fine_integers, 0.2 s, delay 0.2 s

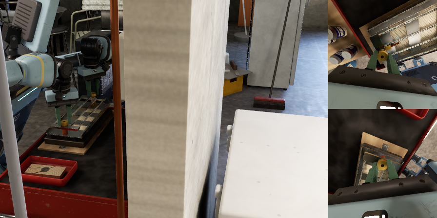R 379 -132 105, 0 0 -100, -83 -56 0, 26. L 377 164 105, -1 0 -100, -60 -80 0, 26. Base. Camera 1052 -1462 798, -20 89 -40, 98 22 1
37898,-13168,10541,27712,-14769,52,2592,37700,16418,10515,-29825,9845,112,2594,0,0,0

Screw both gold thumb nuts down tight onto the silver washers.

37849,-13074,10455,25585,-18202,46,1462,37683,16401,10511,-28338,13689,26,1461,-1,9,1
